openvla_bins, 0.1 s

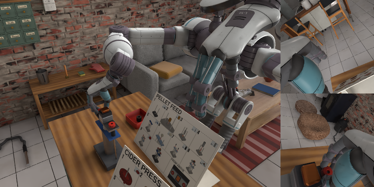R -187 74 960, 2 87 50, -98 -7 17, 16, tips 18 38 152, 35 72 153, 8 76 155. L 156 -3 425, 3 86 51, 76 -35 54, 119, tips 21 14 152, 30 -130 154, 6 -130 154. Base. Camera 793, -3 -86 -51

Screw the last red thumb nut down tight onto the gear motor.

128 128 128 128 128 128 1 129 128 127 128 128 128 128 128 127 128 128 128 128 128 128 255 128 128 128 128 128 128 128 128 128 128 128 128
